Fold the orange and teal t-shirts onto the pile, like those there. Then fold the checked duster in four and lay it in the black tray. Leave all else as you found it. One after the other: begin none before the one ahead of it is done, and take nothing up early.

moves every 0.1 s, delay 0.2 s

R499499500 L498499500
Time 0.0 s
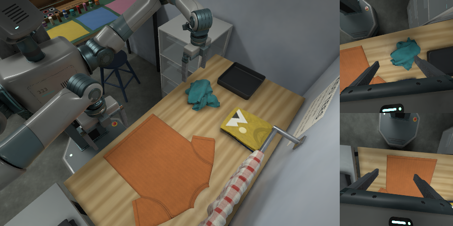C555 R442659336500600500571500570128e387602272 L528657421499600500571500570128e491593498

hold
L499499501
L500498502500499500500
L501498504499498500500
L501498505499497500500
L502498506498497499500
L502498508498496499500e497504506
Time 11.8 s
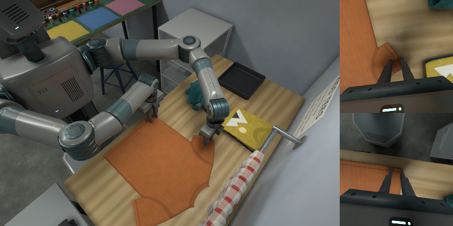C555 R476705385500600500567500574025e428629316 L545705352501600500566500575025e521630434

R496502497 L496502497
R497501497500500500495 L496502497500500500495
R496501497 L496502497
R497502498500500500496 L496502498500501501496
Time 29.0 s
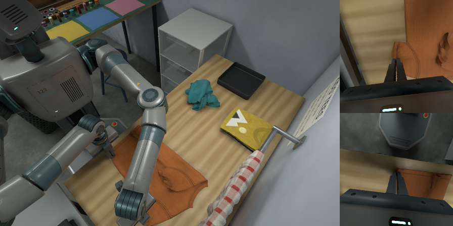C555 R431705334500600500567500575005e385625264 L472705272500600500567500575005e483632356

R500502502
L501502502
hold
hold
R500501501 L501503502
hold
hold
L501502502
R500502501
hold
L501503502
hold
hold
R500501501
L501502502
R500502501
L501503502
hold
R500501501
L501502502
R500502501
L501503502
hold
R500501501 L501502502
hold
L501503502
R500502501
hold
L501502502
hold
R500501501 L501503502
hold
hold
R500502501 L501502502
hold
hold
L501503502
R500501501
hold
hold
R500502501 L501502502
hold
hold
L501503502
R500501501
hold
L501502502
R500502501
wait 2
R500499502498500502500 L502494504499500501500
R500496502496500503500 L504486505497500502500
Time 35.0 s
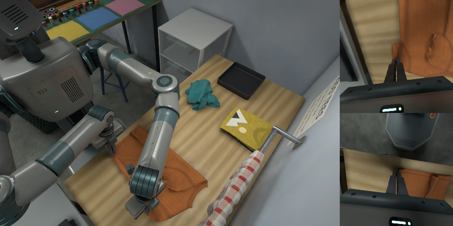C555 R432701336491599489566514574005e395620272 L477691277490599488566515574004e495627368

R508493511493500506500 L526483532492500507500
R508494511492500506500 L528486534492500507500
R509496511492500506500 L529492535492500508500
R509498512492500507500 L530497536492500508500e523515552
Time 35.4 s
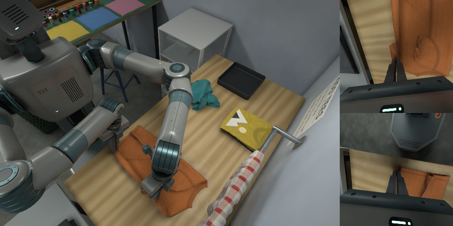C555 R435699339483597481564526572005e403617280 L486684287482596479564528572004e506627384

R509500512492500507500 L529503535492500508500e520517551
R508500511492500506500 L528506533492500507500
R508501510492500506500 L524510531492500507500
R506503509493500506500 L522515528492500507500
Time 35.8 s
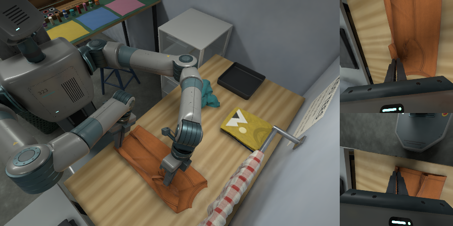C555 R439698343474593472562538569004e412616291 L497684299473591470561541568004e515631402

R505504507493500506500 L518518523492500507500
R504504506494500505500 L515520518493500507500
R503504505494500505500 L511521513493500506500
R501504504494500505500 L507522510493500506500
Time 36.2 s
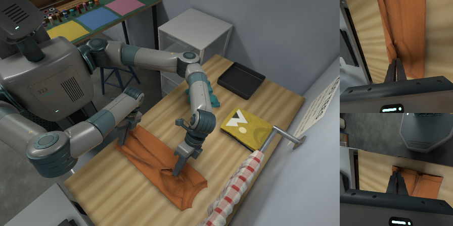C555 R441699346468588464559548565004e419616301 L505689309465585461557552564004e519639418

R501505502494500505500 L505522507493500505500
R501504502494500504500 L503521506494500505500
R500503501 L502514503
L500507501
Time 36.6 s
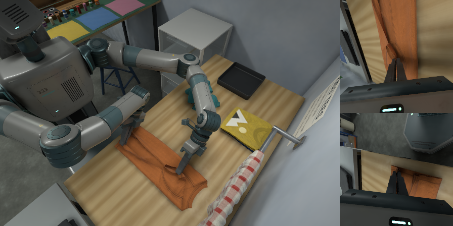C555 R442701348462583458555556561004e423618308 L508697312459579454553561559004e520648426

hold
hold
hold
hold
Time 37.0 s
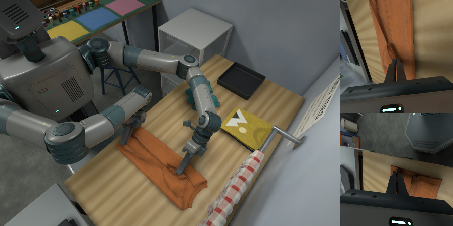C555 R442702348461581456554559560004e425619310 L509700312458577452551564558004e520652428

hold
R498499499
R498499499500500501500 L498498500
hold
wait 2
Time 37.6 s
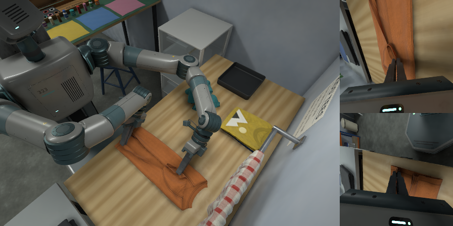C555 R442702348461581456554559560004e425619310 L508700313458577453551564558004e520652428

R499498500500500500524 L499497500499500500524
R499496501 L500495501
R500494502e500492504 L500494501
R500495502e500488506 L500494502
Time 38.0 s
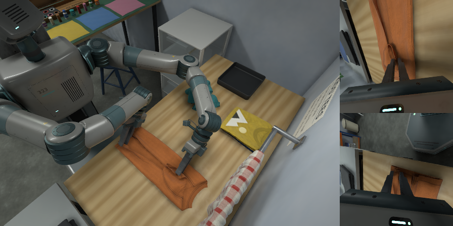C555 R442701347460580456554559560028e425619310 L508700313458577452551564557026e520651428

R500495501
R500496501500500499500 L500495502501500500500
R504494506502500498500 L505493506502500499500e501492499
R509491512503500496504 L510489512503500497504
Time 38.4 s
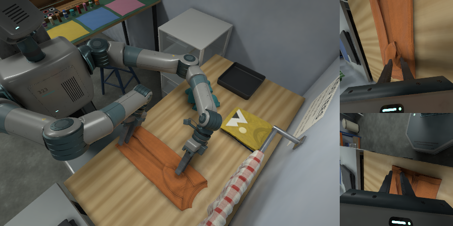C555 R443700348460581456554559560028e425616312 L509698313458577452551564557028e520651429

R511489514505500495500 L513486516503501496500
R508488512505501494506 L511485517503502495500
R504489506505504493500 L507486515503504495500
R500489502504507492500 L503486514502506493504
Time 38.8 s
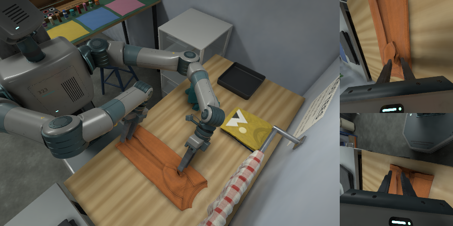C555 R446697352464584459556555562034e425614313 L512695317460579455553561559032e520647430

R498489499505509491500 L499486515501508492500
R497489498505510491504 L496485518501509492500
R496489497505511490500 L493485521501510491500
R496489496505511490500 L490485523502511491503
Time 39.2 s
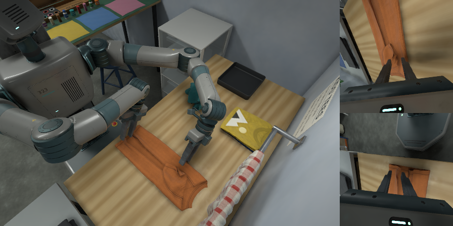C555 R447694352469589467566545560038e422611309 L514690322463583459562555556036e521644432

R495490496506512488500 L487486525501512490500
R495490495506513488500 L484487526501513490500
R494493495506514488500 L481490525501513490500e500490514
R495494496507516489500 L479493524501514490500e500490511
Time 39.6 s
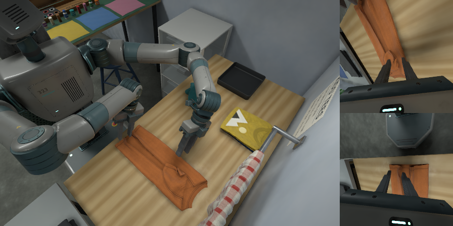C555 R446690351477594476579532552038e416607300 L511686330468588464575547547039e521640437

R495497496506518490500 L478496523500517490500e500493511
R495499496506520493500 L477499523500519491500e500498511
R495500496505521495500 L476499523499520492500e499498511
R495500497505522496500 L475500523499521493500
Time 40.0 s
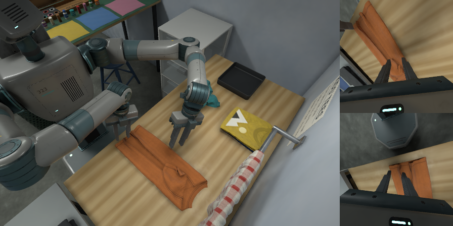C555 R444688350487598487591517538038e408605290 L504684339473591470587537533039e521636442

R495499496505522496500e483500482 L474500523498521493500
R495499496506522495500 L474500522498522493500
R495500496506522495500 L473501522498521493500
R495501497505522495500 L473502522499521493500
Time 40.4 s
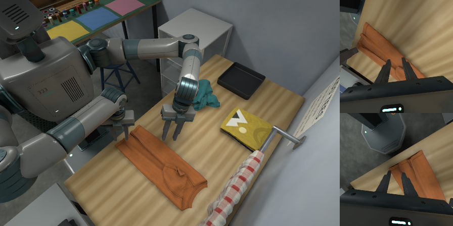C555 R443689348490599496599511513038e403605284 L496684347475593474595528509039e521636447

R495502497505522496500 L472503521499520493500
R496502497505521496500 L472503520499520493500
R496502497505520496500 L473504519499519493500
R496502497505519496500 L473505518499518494500
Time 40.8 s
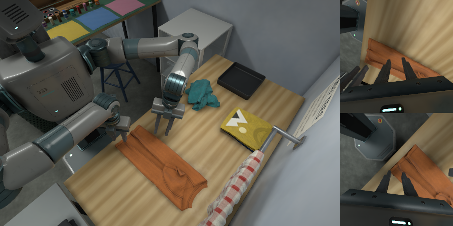C555 R442689347496600504599505487038e397605278 L487685354477595478597520484039e520636450

R496502497504518496500 L473506516499517494500
R496502497504517497500 L474506515499516495500
R497503498504516497500e488500491 L475506513499515495500
R496503498504515497500 L475506513499514495500
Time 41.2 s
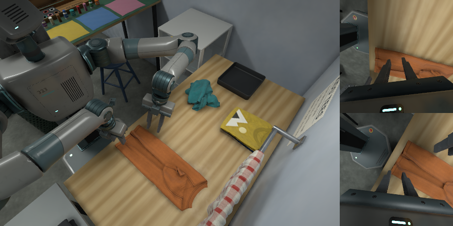C555 R441690346502599510594502465038e391606273 L478687361480596481592512463039e520636452

R497503498503514497500 L476507512499514495500
R497503498503513497500 L476507511499513496500e501501496
R497503498503512497500 L478508509499512496500e501500494
R497503499503512497500 L478508508499511496500
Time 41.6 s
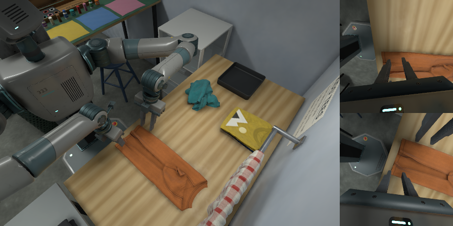C555 R440692345507599513586500449038e387606270 L470690365483597483585505448039e520637451

R497503499503511498500 L479507508499511496500
R497503499502510498500 L480507507499510497500
R498503499502507499500 L486505505500507498500
L492502502
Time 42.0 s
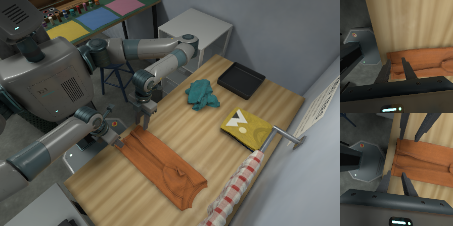C555 R439693345512598515578500437038e384607268 L463693368486598484577501437039e520637449

R499500500 L497500501
hold
hold
R499507501499500500500 L497507500
R499516503498500501500 L496516499501500499500
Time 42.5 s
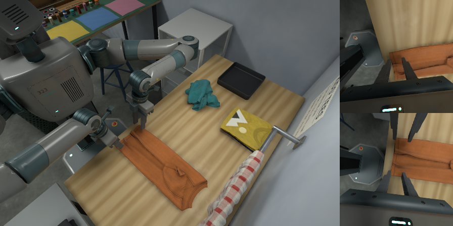C555 R439694345514598516575500434038e383607267 L461694369486598484574500433039e521638447

R500523504497500502500 L495523499502500498500
R501523504 L496522499502500498500
R500516502498500501500 L497515500
R499508501 L498507500501500499500
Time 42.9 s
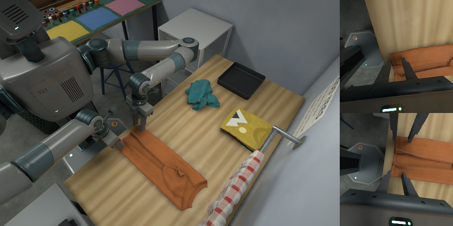C555 R439698346513598514575500434038e386610268 L460698369487598485575500433039e521640445

L498501500
hold
hold
hold
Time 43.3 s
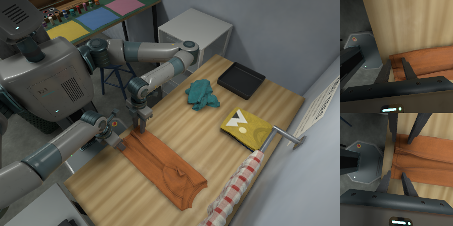C555 R440702346512599513575500434038e388612269 L460702369488598487574500433039e521642443

R499500500 L499500500
L499501500
R499501501 L498502500
R499501501 L498503499
L498503499
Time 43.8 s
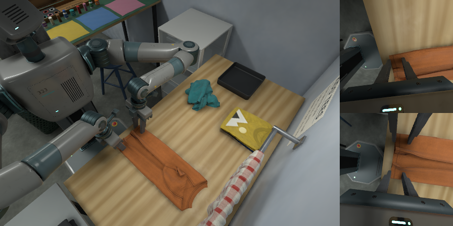C555 R440703346512599513575500434038e388612269 L460703369488598487574500433039e521642443

R499501500 L499503499
L499502500
R499501500 L498502500
R499501500
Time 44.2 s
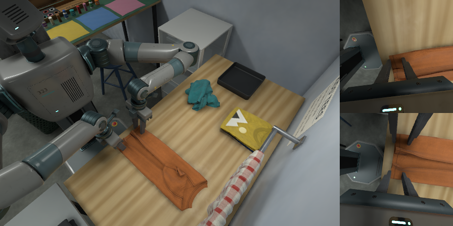C555 R440703346512599513575500434038e389612269 L459704369488598487574500433039e521643442

R499501500
R499501500 L499502500
R499501500
R500501500 L499502499
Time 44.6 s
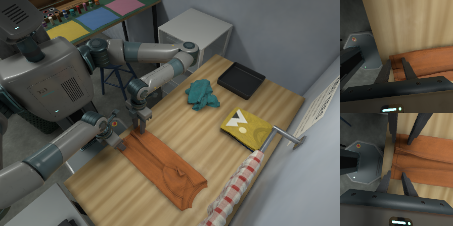C555 R440704346512599513575500434038e389613269 L459704369488598487574500433039e521643442

R501501499500501500493 L500502498500500500493
R502501498 L501502497
R502501497500500500492 L502501497500500500490
R502502497 L503502497500499500494
R502502497500500500495 L503502497500499500490
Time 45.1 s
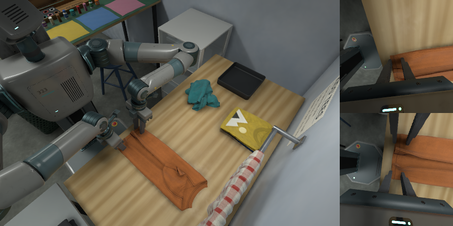C555 R440704346512599512574500433026e389613269 L460704368488598487574500433030e521643442

R502501497 L503502497
R502501497500500500494 L503502497500500500495
R502502497 L503502496
R502502497500500500495 L503502497499500500494
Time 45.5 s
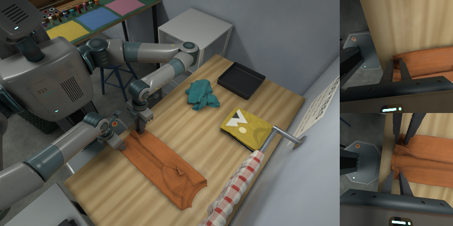C555 R441704345512599512574500433015e389613269 L461704367488598487575500434015e521644442

R503501497 L503502497
R502501497500500500495 L503502497500500499495
R502502497500500499495 L502502497500500499495
hold
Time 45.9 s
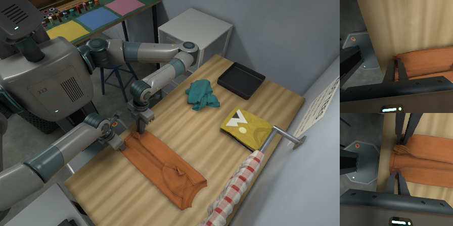C555 R442704344511599512574500433003e389614269 L462704366488598486575500434006e521644443

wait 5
R499502500
hold
hold
hold
hold
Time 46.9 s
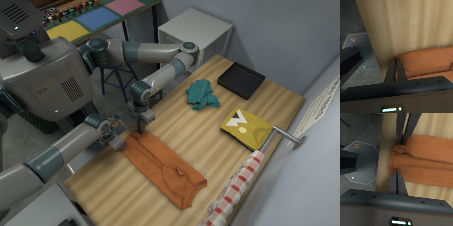C555 R443704344512598512574499433003e388614268 L462704366488598487575500434006e521644442

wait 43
R500494498 L501494499
R502484497 L502484498499500499500
R504475495499500499500 L504475496499500498490
R504470495 L505470495499500498500
R507467492498500498500 L508467492499500498500
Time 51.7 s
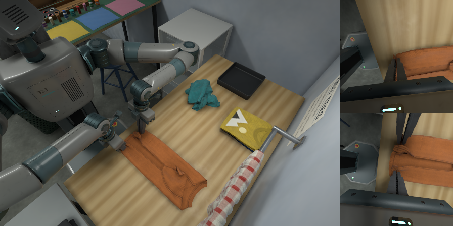C555 R444701343512598512574499433003e388613268 L463701365489598486575499434005e521643442

R511466489 L512466490499499498500
R517464484498501498500 L517464484498499498500
R522464479498501498500e492482501 L522464480498499497500
R526466475498501497500e493485501 L527466475
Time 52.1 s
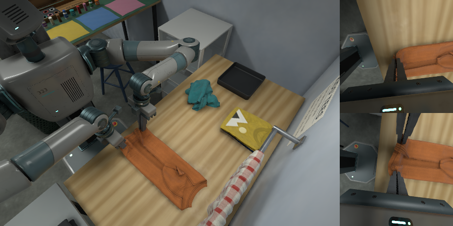C555 R447690340514598511574497433003e385606269 L467690362491598485575497434005e521636441

R529469473498500497500e495489501 L530468473498500497500
R531474471498500497500e499496501 L532473471498500497500
R533477470498500497500e501497502 L533477471497499497500
R532482471498501498500 L532482472
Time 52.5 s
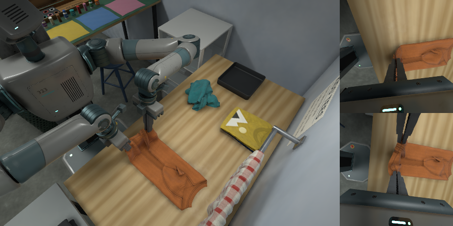C555 R456679331517598508574493433003e383601269 L476679354493598483575493434005e521630438

R530486473498501498500 L530486473498499497500
R527490475498501498500 L527489475
R524493477 L525492477498500497500
R522495479498500498500 L522494480
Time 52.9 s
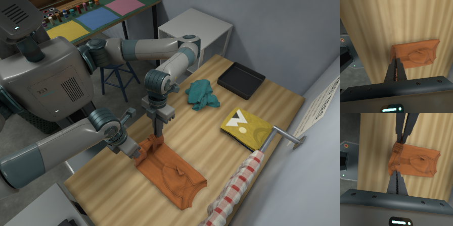C555 R467673321519598506573491432003e384600270 L487673344496598481575490435005e520628434

R519496482 L519496483498499498500e499498490
R513497489499500498500 L512498489e499497493
hold
L500499498
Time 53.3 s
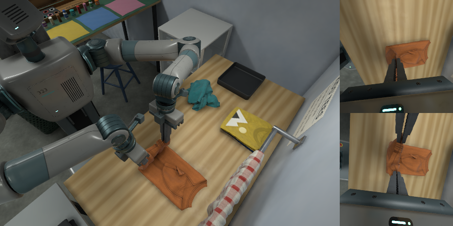C555 R475671314520598505573488433003e386601271 L495671337498598479575488435005e520627430

hold
hold
L499499500
hold
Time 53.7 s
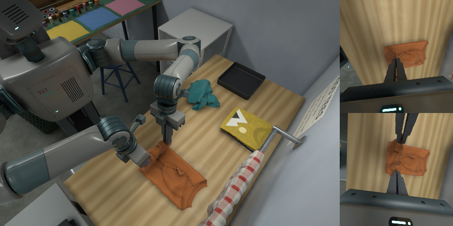C555 R476671314521598505573488433003e386602271 L496671336498598479576487436005e520627429

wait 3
R506499493 L506499494
R513500486499500499500 L513499487499500499500
R520500480499501498500 L521500481
R523501477498501498500 L524500478498500498500
R526501475498501498500 L527501476498500497500
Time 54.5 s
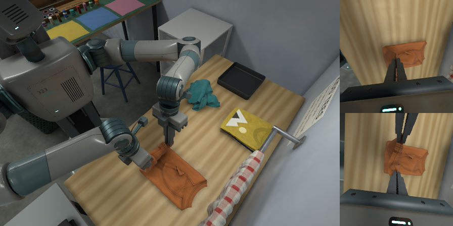C555 R479671311521598504573487433003e387602271 L499671333498598478576487436005e520627428

R529503473497500497500 L530502473498500497500
R533509470 L533508470498499497500
R535516468497501497500 L535515468497499497500
R535523468498501497500e521521511 L535523469497499496500e497511479
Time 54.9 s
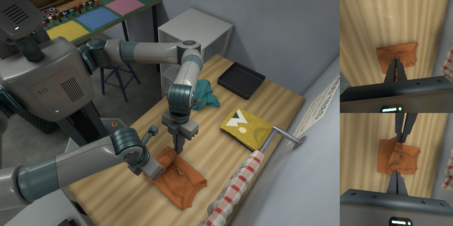C555 R488672302523597502572484432003e391605273 L509672325500597477575485436005e519628423

R532527470497501496500 L533527471497499496500
R528530474497501496500 L528530475497499496500
R522532478497501496500 L522532479497499496500
R516532484 L516533485497500496500
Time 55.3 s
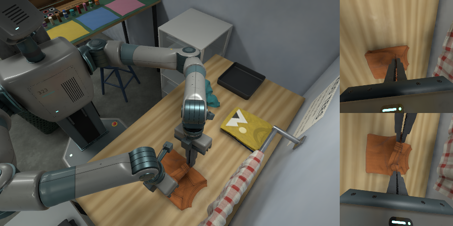C555 R501680291526597499571480432003e398612276 L521680314503597474575481437005e518631416

R511532489497500497500 L511532490497500497500
R507529493 L506529494
R503527496498501497500 L504526496498499498500
R501517497499501498500 L501518498
